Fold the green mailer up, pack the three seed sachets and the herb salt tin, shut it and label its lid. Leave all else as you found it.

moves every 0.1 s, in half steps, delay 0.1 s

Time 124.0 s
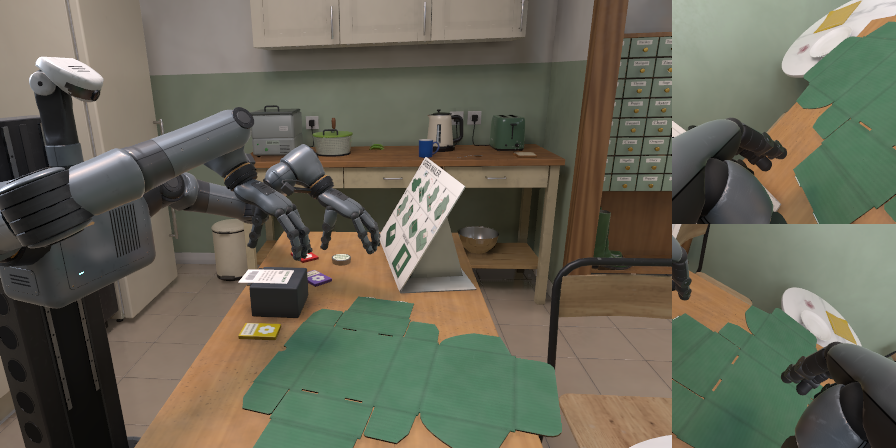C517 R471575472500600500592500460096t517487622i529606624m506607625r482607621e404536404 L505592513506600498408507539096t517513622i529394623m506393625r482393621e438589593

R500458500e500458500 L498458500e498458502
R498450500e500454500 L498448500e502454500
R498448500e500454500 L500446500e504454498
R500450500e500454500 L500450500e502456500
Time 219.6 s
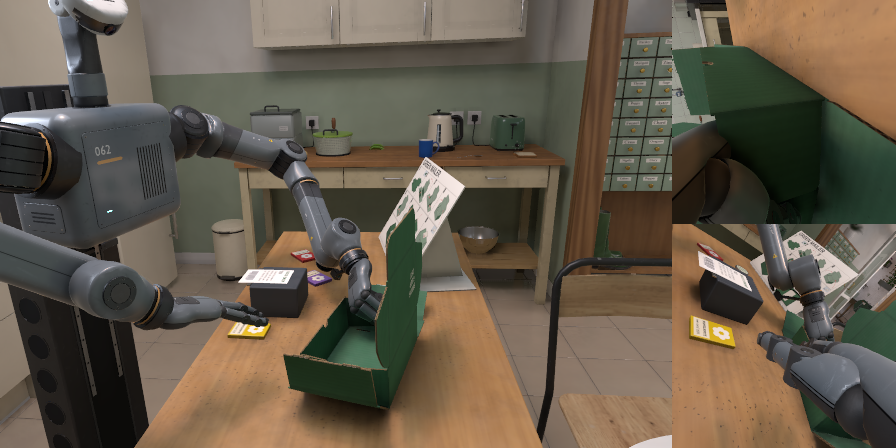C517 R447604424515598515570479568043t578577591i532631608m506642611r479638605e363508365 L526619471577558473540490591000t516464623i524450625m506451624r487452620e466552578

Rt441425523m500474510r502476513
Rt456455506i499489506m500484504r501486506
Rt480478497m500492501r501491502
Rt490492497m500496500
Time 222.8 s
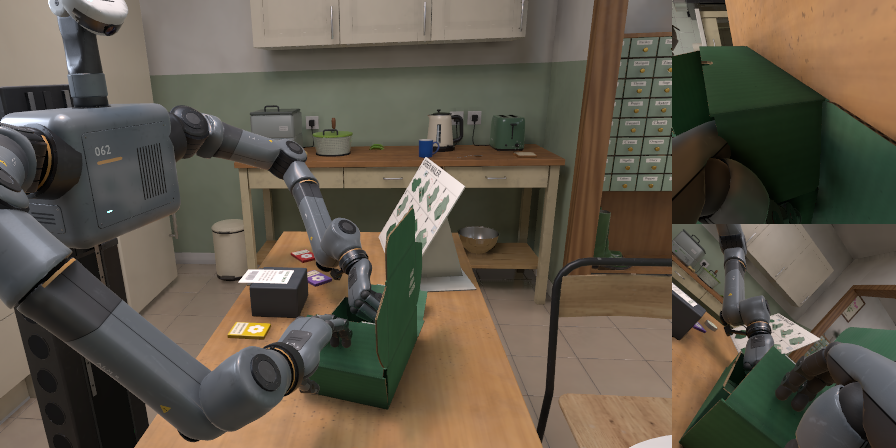C517 R494601413530579554529439574059t517509624i527583625m506585625r484585621e405526370 L526619471577558473540489591000t516464623i524451624m506451624r487452620e466552578

R524512545509492507500
R521520539505494507500
R518526530500498504500i500502500
R516528524495500504500
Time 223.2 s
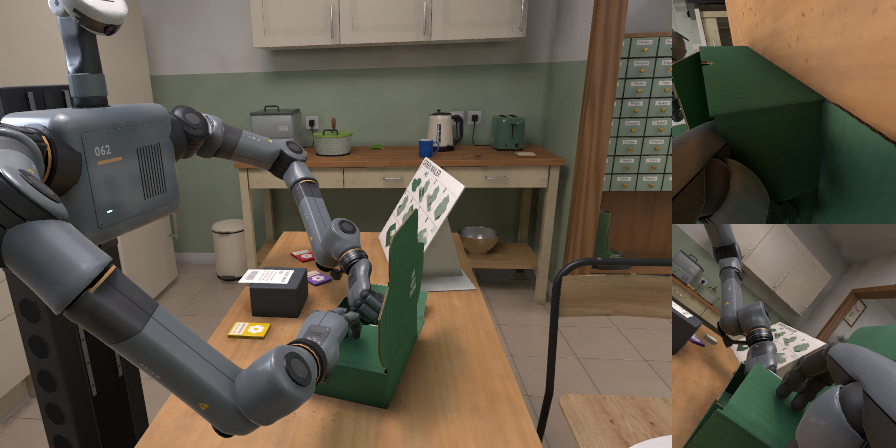C517 R498604422523577560528436572059t517509624i527585625m506584624r484585621e413531375 L526619471577558473540489591000t515464623i524451624m506451624r487452620e466552578

R513528523493500503500i500499500m500502501
R510522515i500499500
R507512508
hold
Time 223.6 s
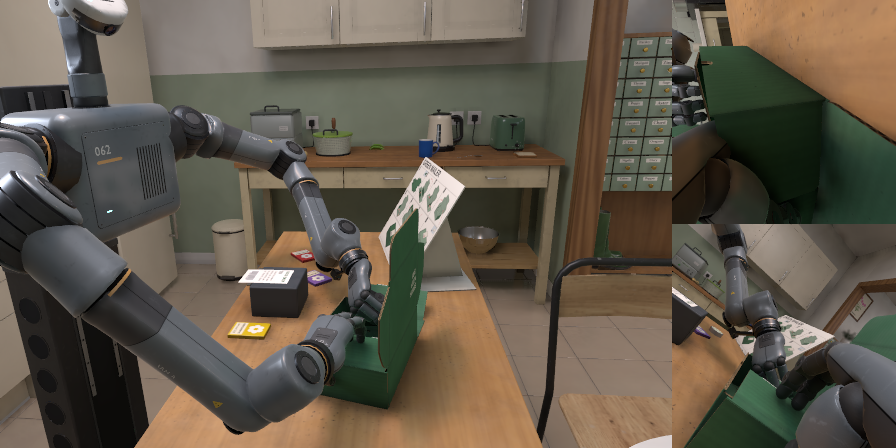C517 R499608425522579557529439574061t517508624i527585625m506586625r484585621e416533377 L526619471577558473540489591000t515464623i524451624m506451624r487452620e466552578

Rt500501500
R504504500498500501500t499500500i500498500r500498500
R506508500487504499500i499493500r501493500
R509514501473510496500i499488500r501488500e489468489
R509516501465512492500t501507500i500497500m500498499r500496500e489464487
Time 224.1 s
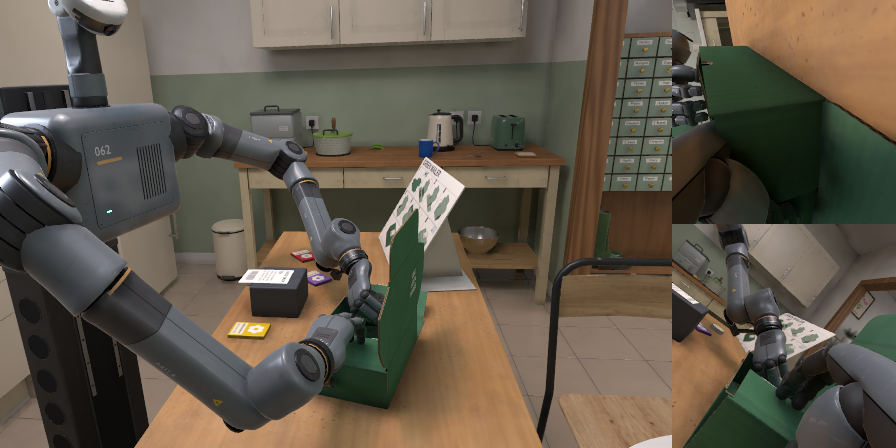C517 R499608425523581554529441576061t517507624i527584625m506586625r484583621e415532376 L526619471577558473540489591000t515464623i524451624m506451624r487452620e466552578

R510520498462512491500
R510516498464512490500t501508500i500499500m500497500r500502500
R510516498465512488500i500496500m500497500
R509518496467510487500t499502500m500498500r500499500
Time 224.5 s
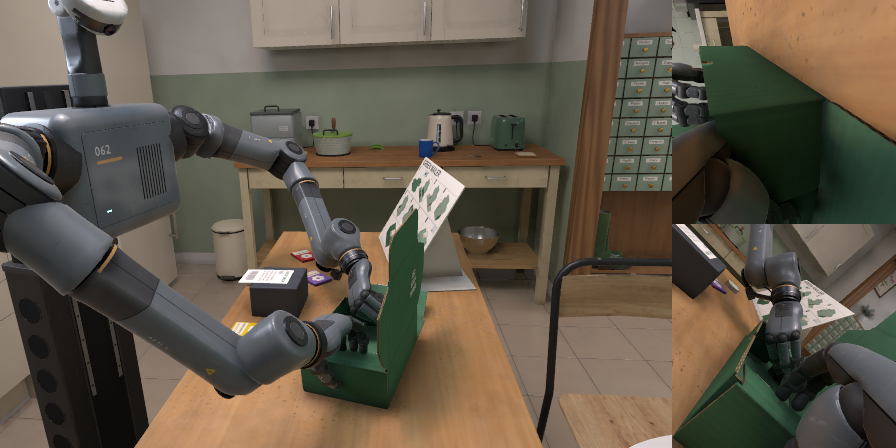C517 R501611425533590529533460586054t517513624i527582625m506584624r485578621e412526374 L526619471577558473540489591000t515464623i524451624m506451624r487452620e466552578

R509518495471508485500
R510518494474508482500t500501500i500497500
R510520492474506482500
R507518491476506483500
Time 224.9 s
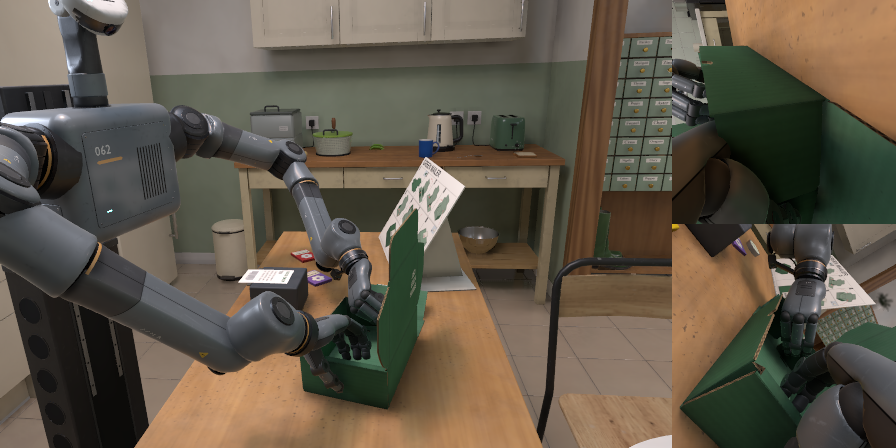C517 R502614424545589508535475590050t517515624i527581625m506582624r485578621e407528371 L526619471577558473540489591000t515464623i524451624m506451624r487452620e466552578

R507514491480506482500t500504500i500494500m500496500r500496500
R507512491483506479500
R509510490488504481500t500504499
R508508493494502490500t500504499i499493499m500497500r500497500
